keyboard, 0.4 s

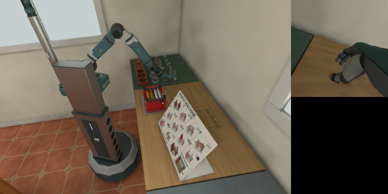R 158 750 1130, 18 95 24, 96 -12 -25, 37, tips 15 21 125, 23 73 125, 6 73 125. Base. Camera 865, -5 62 78, 100 8 0

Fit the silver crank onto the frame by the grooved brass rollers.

> d48 f22 s55 k12 q9 j3 x4 thumb 0 -1 0 middle 0 0 1
